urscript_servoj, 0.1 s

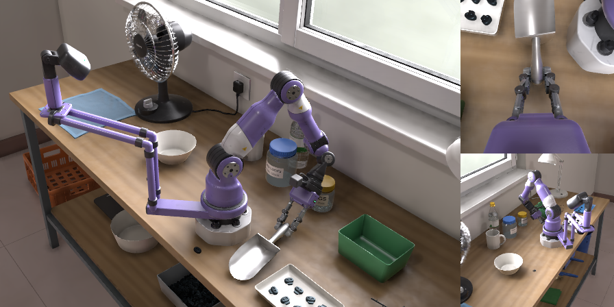R joints 62 35 121 37 62 -56, -18 -159 27, -56 45 -69, 57 82 7, 21. Camera -1056 -85 924, 84 6 -55, 8 -100 2
servoj([1.0851, 0.6184, 2.1196, 0.6491, 1.0805, -0.9768])
rq_move(190)

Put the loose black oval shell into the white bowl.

servoj([1.0819, 0.6028, 2.1173, 0.6673, 1.0957, -0.9959])
rq_move(255)
